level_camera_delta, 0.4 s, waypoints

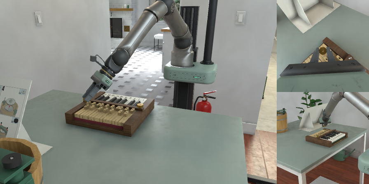R -219 350 887, -63 70 -33, -46 1 89, 24. Base. Camera 464, 0 34 94, 100 0 0

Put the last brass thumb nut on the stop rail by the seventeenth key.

R480502586500517500489 B500500500
